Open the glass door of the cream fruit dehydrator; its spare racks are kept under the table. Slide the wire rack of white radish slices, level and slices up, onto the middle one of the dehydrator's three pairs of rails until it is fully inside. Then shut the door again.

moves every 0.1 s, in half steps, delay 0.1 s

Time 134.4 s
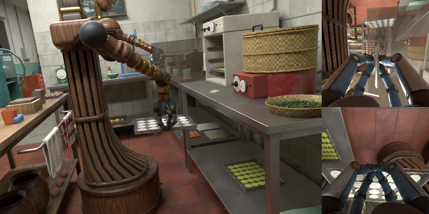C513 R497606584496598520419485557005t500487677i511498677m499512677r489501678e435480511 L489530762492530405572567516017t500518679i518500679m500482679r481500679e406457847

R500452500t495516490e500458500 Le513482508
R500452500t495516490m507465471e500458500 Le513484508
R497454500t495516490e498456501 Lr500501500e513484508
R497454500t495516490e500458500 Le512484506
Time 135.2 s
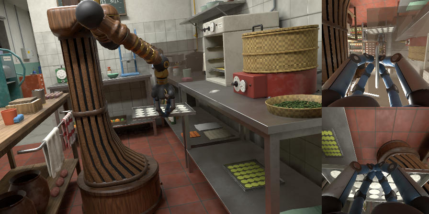C513 R497586584496598520419485557005t500487677i511498677m499511677r489501678e435460511 L489530762492530405572567516017t500518679i518500679m500482679r481500679e411451850

R497456500t495516490e500458500 Le514486505
R498456501t495516490e500458500 Le514484505
R498456501t495516490e500460500 Lr500499500e512486503
R497460500t495516490e500464500 Lt500500501e511488504
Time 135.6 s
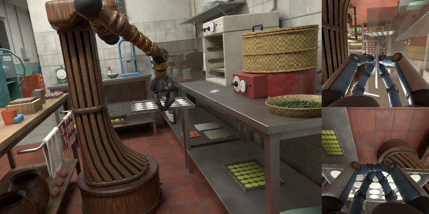C513 R497577584496598520419485557005t500487677i511498677m499511677r489501678e435451511 L489530762492530405572567516017t500519678i518500679m500482679r481501679e413448852

R497458500t495516490e500462500 Le512486503
R500456500t495516490e500458500 Le512486503
R500456500t495516490e500460500 Le511486502
R497460500t495516490e500464500 L497498500e511488502
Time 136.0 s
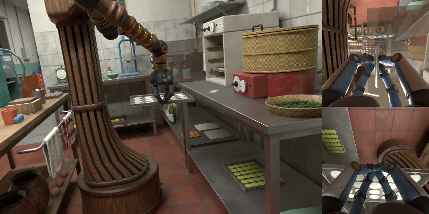C513 R497568584496598520419485557005t500487677i511498677m499511677r489501678e435442511 L489530762492530405572567516018t500519679i518500679m500482679r481500679e415446852

R497460500t495516490e502462499 Le511486502
R497460500t495516490e502462499 Le513486500
R498460501t495516490e502462499 Lt500499499e513486500
R498460501t495516490e502464499 Le513486500
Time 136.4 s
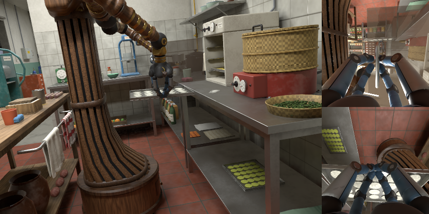C513 R497559584496598520419485557005t500487677i511498677m499511677r489501678e435433511 L489530762492530405572567516018t500519679i518500679m500482679r481500679e417443853

R497462500t495516490e500466500 Le512488499
R497464500t495516490e500468500 Le510490500
R497466500t495516490e503468500 Lt500499500e508490501
R498468501t495516490e503470500 Le509490498
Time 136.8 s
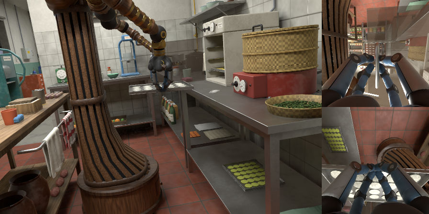C513 R497551584496598520419485557005t500487677i511498677m499511677r489501678e435425511 L489530762492530405572567516017t500519679i518500679m500482679r482500678e419441853

R498470501t495516490e500474500 Le509492498
R497472500t495516490e500476500 Le507492500
R497472500t495516490e500476500 L497496500e506492498
R497476500t495516490r529491478e500480500 Le507492500
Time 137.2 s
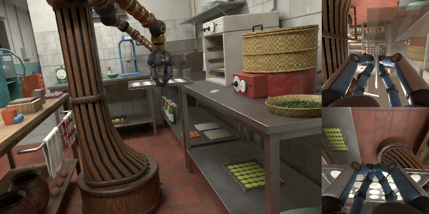C513 R497545584496598520419485557005t500487677i511498677m499511677r489501678e435418511 L489530762492531405572567516017t500518679i518500679m500482679r482500678e421439852

R497478500t495516490e501482502 Le507494500
R498480501t495516490e501482502 Le506494498
R498482501t495516490e502484499 Le504494499
R497484500t495516490
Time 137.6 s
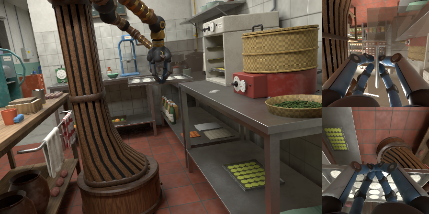C513 R497541584496598520419485557005t500487677i511498677m499511677r489501678e435414511 L489530762492531405572567516017t500519679i518500679m500482679r482500678e422438852

R497486500t495516490e500490500 Le504498499
R497490500t495516490 Lt500499499
R498492501t495516490
R498494501t495516490e502498499 Le503498500
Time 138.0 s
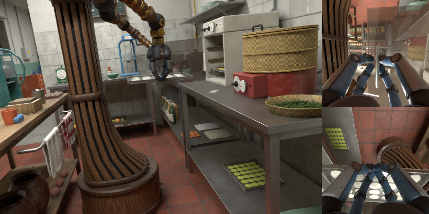C513 R497538584496598520419485557005t500487677i511498677m499511677r489501678e435411511 L489530762492531405572567516017t500519679i518500679m500482679r482500678e422437852

Rt495516490
Rt495516490
Rt495516490 Lr499501501
Rt495516490
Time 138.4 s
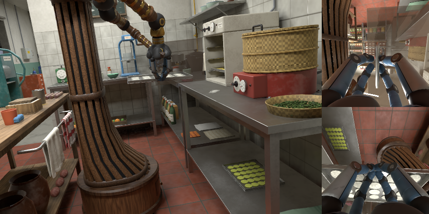C513 R497538584496598520419485557005t500487677i511498677m499511677r489501678e435411511 L489530762492531405572567516017t500518679i518500679m500482679r482500678e422437852

Rt495516490
R502498503502502499500t495516490
R519500518502510499500t495516490
R538504534502520499500t495516490 Lt500499500
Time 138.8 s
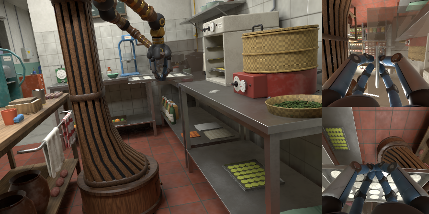C513 R498538585497598520420486558005t500487677i511498677m499511677r489501678e436411511 L489530762492531405572567516017t500519679i518500679m500482679r482500679e422437852

R554508549499528498500t495516490 Lt500499500
R563508561499532498500t495516490 Lr498499501
R565508567500534497500t495516490
R560508567500536497500t495516490
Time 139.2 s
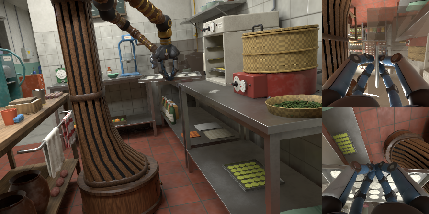C513 R511540596502598519435487575005t500487677i511498677m499511677r489501678e448421511 L490530762492531405572567516017t500518679i518500679m500482679r482500679e422437852

R549506568500536497500t495516490
R535502571500536497500t495516490
R521500572500536497500t495516490
R511500572500536497500t495516490
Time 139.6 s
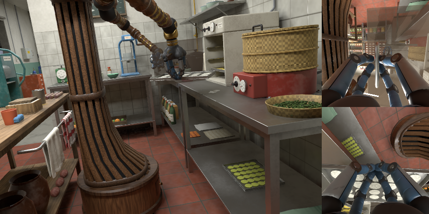C513 R521542612508598517458488590005t500487677i511498677m499511677r489501678e463435515 L489530762492531405572567516017t500518679i518500679m500482679r481500679e422437852

R502498573500536497500t495516490
R496496575503536498500t495516490
R495496574503536498500t495516490
R494498572502538499500t495516490
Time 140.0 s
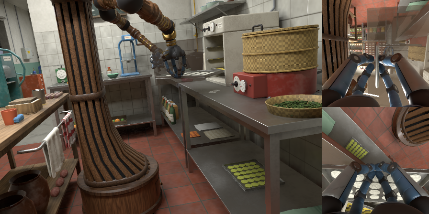C513 R522542628513598514484489598005t500487677i511498677m499511677r489501678e474450522 L489530762492531405572567516017t500518679i518500679m500482679r481500679e422437852

R492498573502538499500t495516490
R493496575502536499500t495516490
R493496575502536499500t495516490
R495494576500536497500t495516490
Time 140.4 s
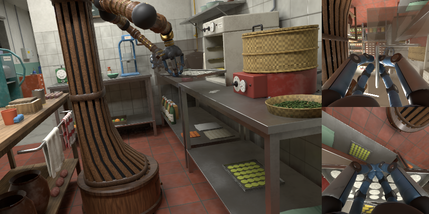C513 R521541644516598509513489598005t500487677i511498677m499511677r489501678e486466534 L489530762492531405572567516017t500519679i518500679m500482679r481500679e422437852

R495488584500534497500t495516490
R495480591502534499500t495516490
R495470596502530499500t495516490
R495460596500524497500t495516490
